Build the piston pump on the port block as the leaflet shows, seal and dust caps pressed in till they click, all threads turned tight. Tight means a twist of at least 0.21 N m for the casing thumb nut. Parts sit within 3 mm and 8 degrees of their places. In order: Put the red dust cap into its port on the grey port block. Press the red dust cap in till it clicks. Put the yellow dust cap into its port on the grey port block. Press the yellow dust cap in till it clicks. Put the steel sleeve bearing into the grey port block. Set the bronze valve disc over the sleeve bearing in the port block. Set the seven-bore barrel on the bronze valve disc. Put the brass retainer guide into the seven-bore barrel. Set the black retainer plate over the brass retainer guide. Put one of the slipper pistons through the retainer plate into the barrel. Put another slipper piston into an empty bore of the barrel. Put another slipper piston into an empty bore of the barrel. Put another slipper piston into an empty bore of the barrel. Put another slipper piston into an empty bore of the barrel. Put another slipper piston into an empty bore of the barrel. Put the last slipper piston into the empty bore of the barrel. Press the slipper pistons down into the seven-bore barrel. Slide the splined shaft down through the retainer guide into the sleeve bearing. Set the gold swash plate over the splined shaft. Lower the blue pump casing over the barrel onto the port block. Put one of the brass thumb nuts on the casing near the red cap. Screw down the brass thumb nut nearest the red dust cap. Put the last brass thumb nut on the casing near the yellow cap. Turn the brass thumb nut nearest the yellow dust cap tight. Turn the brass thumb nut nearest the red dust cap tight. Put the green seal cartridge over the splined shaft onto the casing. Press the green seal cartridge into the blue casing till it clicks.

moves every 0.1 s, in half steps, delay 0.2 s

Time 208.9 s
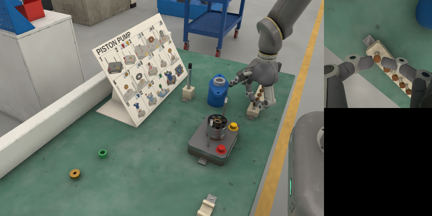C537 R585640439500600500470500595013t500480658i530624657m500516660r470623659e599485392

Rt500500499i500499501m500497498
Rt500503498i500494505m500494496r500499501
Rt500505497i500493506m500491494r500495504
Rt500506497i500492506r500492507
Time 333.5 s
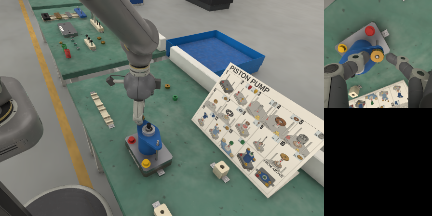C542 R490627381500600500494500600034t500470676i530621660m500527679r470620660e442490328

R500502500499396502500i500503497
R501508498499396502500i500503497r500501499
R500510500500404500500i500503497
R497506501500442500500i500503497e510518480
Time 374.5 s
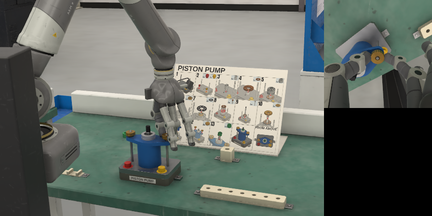C518 R497646640500600500539500408024t500474675i530594676m500522678r470594676e450504591

R499500498500610500500
R498500501500610500500
R500500500500586500500e490500513
R500500500500540500500
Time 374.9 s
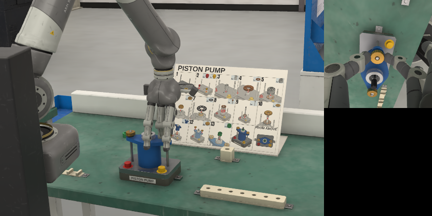C518 R497646640500600500457500410024t500474675i530594676m500521678r470594676e447504595

hold
hold
R500496500t500507498m500489496
R499492498500492500500t500503499m500496499
R499492498500456500500t500499500m500501500
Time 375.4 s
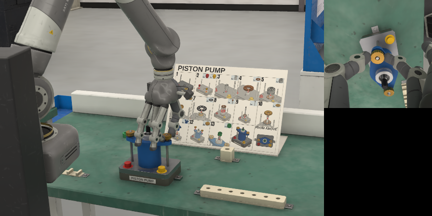C518 R497646640500600500433500426024t500474675i530594676m500521678r470594676e445504597

R500492500500416500500t500498500m500502500
R502494499500398500500t500498500m500503500
R502498499500394500500
R500500500500392500500i500504498m500503500r500504498e519502477
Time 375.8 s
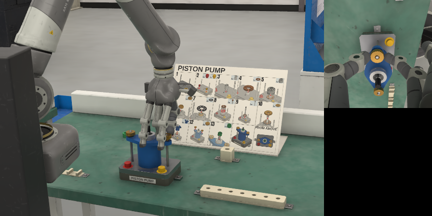C518 R497645640500600500461500408028t500472676i530594676m500523678r470594676e446504595

R500500500500392500500i500506498r500506497
R500500500500392500500t500501500i500517491r500516491
R501500502500390500500t500501500i500520488r500517490
R501500502500390500500t500501500i500519488r500516490e521504477
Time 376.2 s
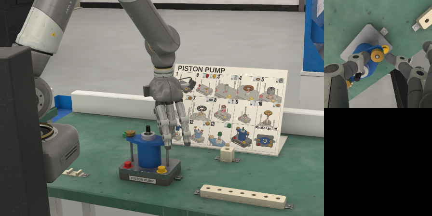C518 R497644640500600500541500409032t500471676i530597675m500526678r470597675e449504591

R500500500500390500500t500499500i500512491r500513491
R500500500500390500500t500499500i500508494r500511492
R498500501498390501500i500503497r500508494
R500500500498390501500i500505496e523508476
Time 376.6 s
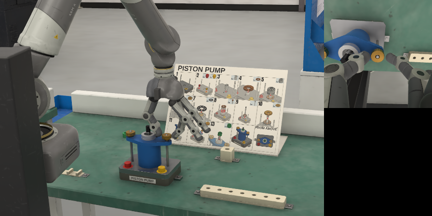C518 R497644640501600500595499470032t500471676i530621661m500527678r470617664e453505586

R500500500500390500500i500505496
R500498500500390500500r500501499
R498500501500390500500i500501499
R498500501498390501500i500501499e526512474
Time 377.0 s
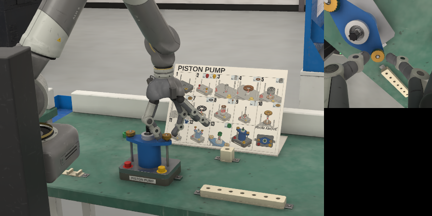C518 R497644640501600500586499552033t500471676i530623658m500527678r470623658e457506581

R500500500498390501500i500502498r500502498
R502500499500392500500
R500506500500392500500
R498510501498392501500e531522476
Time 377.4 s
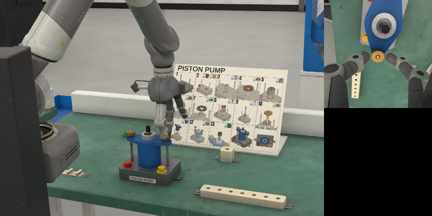C518 R497644640501600500518500598033t500471676i530623659m500527678r470623659e462508576

R500508500498428501500
R500504500500472500500
Rr500503497
hold
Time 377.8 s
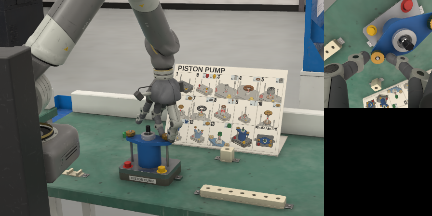C518 R497646640500600500448500586033t500471676i530623659m500527678r470623659e468512572

Rt500502500i500502498m500497500r500502498
Rt500505500m500494500
hold
Rt500505500m500494500
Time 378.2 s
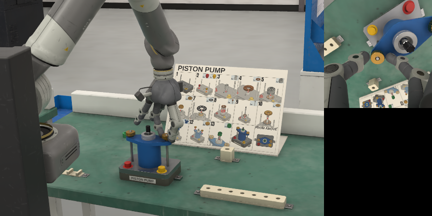C518 R497646640500600500446500584032t500471676i530623659m500526678r470622659e468512571

Rt500502499i500502498m500495498
Rt500506498i500499501m500490496r500499500
R500500500500504500500t500509497i500495504m500484494r500495504
R502500499500536500500t500509497i500492506r500493506
R502500499500578500500t500510497i500491507r500494505
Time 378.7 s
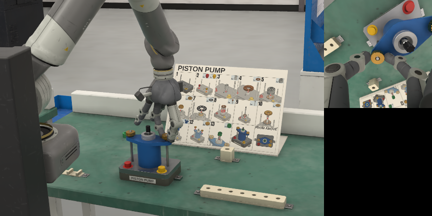C518 R497646640500600500446500584026t500474676i530621660m500522678r470621661e468512571

R500498500500602500500i500492506r500495503
R502498499500610500500i500492505r500496503e479486522
R502500499502610499500
R502500499502610499500i500495503m500484494r500501499
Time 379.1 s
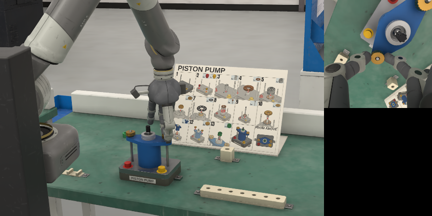C518 R497646640500600500493500600024t500474676i530612667m500522678r470611669e464510575

R501498497500610500500i500493504
R501500497500610500500e480492521
R501500497500610500500r500497502
R501498497500610500500i500497501r500495503
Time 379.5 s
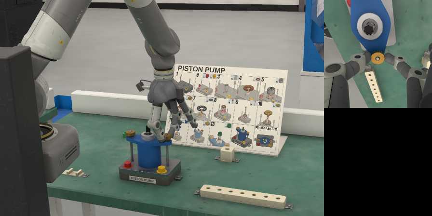C518 R497646640500600500570500571024t500475676i530604672m500522678r470608670e460507581

R499500498500612500500
R499500498500612500500i500497501r500498501e482494518
R498498496500610500500i500496502r500498501
R498500496500610500500
